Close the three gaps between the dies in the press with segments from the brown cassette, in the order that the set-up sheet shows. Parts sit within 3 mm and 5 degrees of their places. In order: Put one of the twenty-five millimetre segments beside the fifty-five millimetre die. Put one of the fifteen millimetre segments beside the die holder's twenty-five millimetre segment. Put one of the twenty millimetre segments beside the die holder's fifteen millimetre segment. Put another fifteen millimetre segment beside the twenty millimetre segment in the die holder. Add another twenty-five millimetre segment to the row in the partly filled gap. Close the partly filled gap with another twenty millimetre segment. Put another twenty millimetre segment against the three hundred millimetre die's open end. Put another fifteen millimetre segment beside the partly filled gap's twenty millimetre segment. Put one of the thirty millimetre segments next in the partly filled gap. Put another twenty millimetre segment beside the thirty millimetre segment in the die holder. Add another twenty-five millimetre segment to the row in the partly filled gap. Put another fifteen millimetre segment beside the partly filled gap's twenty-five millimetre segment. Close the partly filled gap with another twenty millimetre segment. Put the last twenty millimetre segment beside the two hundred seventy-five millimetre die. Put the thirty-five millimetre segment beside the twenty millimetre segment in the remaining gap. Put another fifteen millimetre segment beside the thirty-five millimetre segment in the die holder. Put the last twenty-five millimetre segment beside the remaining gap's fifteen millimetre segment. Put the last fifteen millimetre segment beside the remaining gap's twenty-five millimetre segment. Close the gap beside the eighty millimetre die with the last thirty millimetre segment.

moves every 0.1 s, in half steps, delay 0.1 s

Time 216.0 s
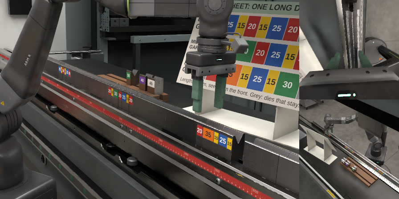C515 R531562460500600500417500444055e443491490

R455498599
R457498599
R457498599
R457500601
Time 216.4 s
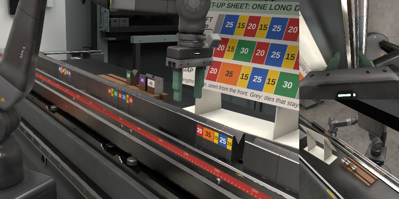C515 R523562479500600500417500444055e435486496

R457498601
R457498601
R459498599
R461500599
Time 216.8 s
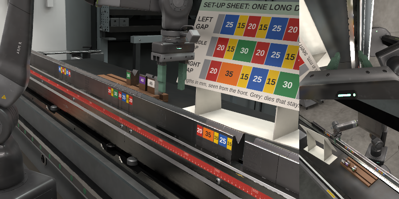C515 R513562504500600500417500444055e423482503

R461498601502502500500
R461498603
R461498601
R463500601
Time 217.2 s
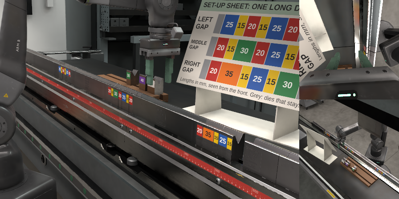C515 R506562523500600500417500444055e418481506

R463500603
R463498603
R465498603
R467500603
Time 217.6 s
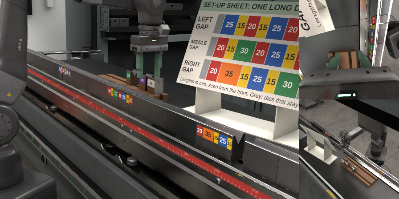C515 R499562545500600500417500444055e415481511

R469500602
R469498602
R469498602
R469500602
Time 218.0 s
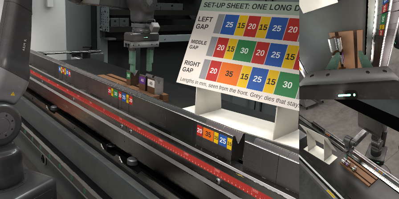C515 R492562568500600500417500444055e416482518

R471500602
R476498592
R479498578
R484498557
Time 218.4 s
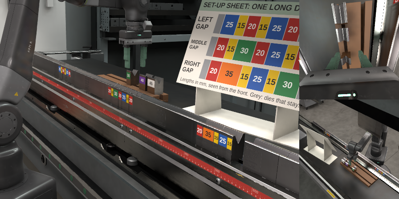C515 R487562589500600500417500444055e418485528

R489498541
R494500524
R495500512
R496498504
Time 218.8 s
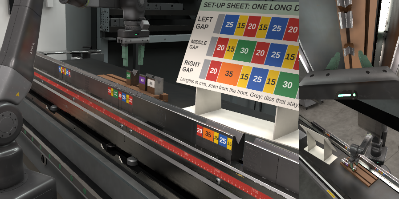C515 R485562597500600500417500444055e419487534

hold
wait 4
R500500496
hold
hold
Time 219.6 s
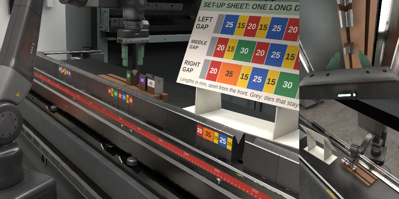C515 R485562597500600500417500444055e419487534

hold
R498510498
R498526498
R498544498
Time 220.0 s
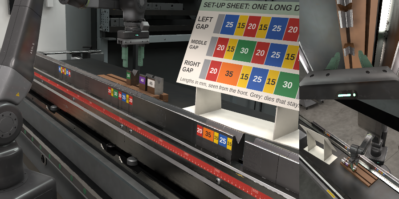C515 R485565597500600500417500444055e419488534

R498556498
R498554498
R498546498
R498530498
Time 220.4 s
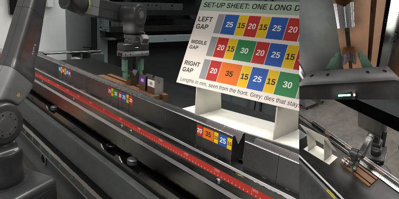C515 R485576597500600500417500444055e421489536

R498516498
hold
R500500500
R500500500500500500460
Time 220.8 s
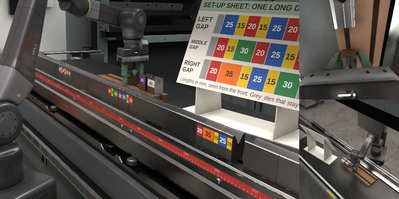C515 R485578597500600500417500444055e421489537

R500500498500500500460
R498498498500500500460
hold
hold
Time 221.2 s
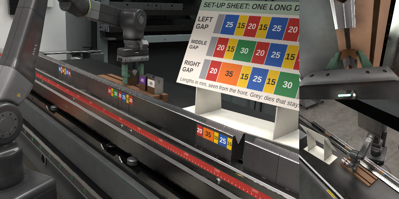C515 R485579597500600500417500444047e421489537

R500498498500500500464
R500496498
R498486498
R498472498
R498450498
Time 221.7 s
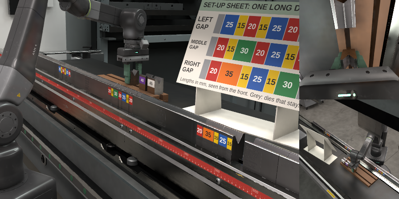C515 R485578597500600500417500444036e421489537

R500432498
R498424498
R498428500
R498446500
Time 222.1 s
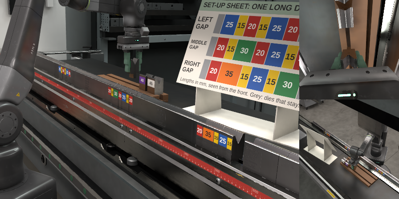C515 R485566597500600500417500444036e419488534

R500466498
R500482498
hold
hold
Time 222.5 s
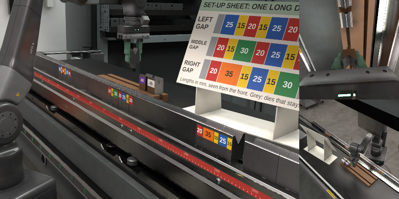C515 R485558597500600500417500444036e419487533

hold
R501496484
R506496466
R512494441
R519496423
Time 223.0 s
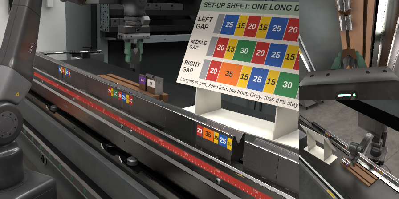C515 R486558594500600500417500444036e418486531

R524496406
R525496396
R525496392
R527496392
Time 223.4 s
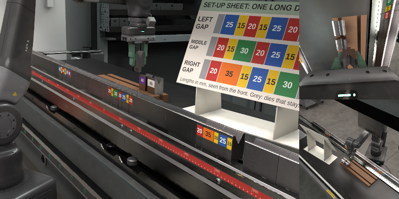C515 R491558572500600501417500444036e416482519

R529496392
R529496392
R529494394
R531494394
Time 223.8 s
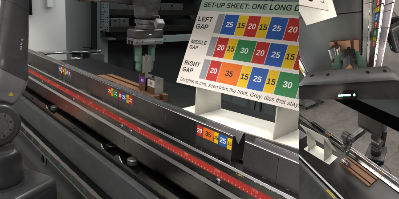C515 R497558549500600501417500444036e414481511

R533496393
R533496393
R533496393
R535496393
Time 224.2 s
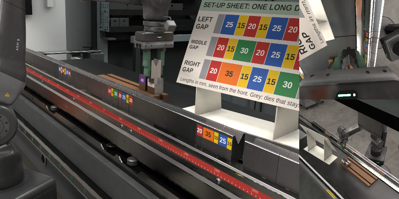C515 R504558529500600501417500444036e416481507

R535496395
R537496395498500498500
R537496395
R539496397
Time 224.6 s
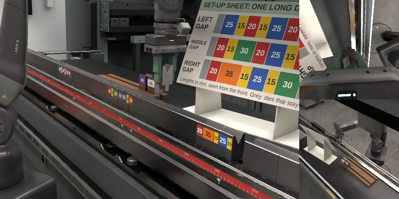C515 R511558506500600501417500444036e420481503

R539496397
R541496397
R541496399
R543496399
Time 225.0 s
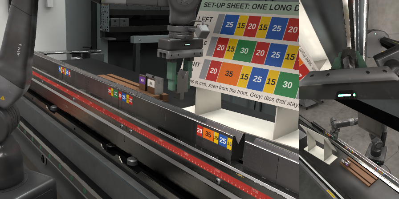C515 R521558480500600500417500444036e432485496

R543496399
R545496401
R545496401
R545498401
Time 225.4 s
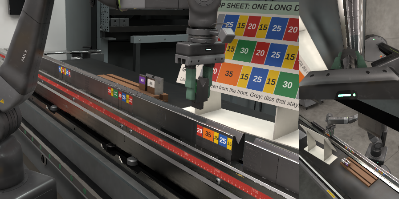C515 R530558461500600500417500444036e442490490

R545498403
R547496404
R544496415
R537498427
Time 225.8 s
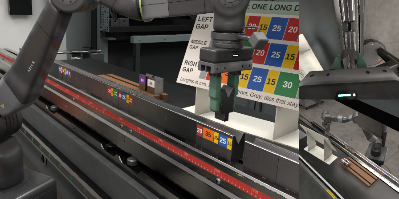C515 R541558437500600500417500444036e460503477

R526496446
R519496463
R510500477
R505506488
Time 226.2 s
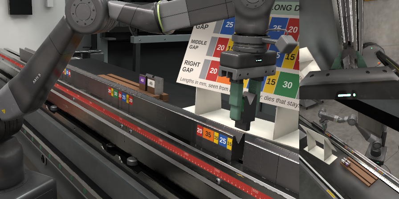C515 R547558427500600500417500444036e466510472

R502512498
R500514502
R498512502
R496506502
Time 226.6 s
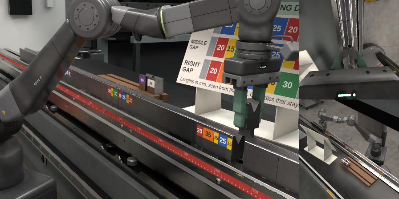C515 R548561425500600500417500444036e467512471

hold
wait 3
R498496502
R498496504
hold
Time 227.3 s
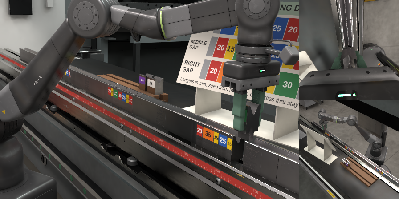C515 R548562425500600500417500444036e467512471

hold
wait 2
R496498500
R496502500
R498504502
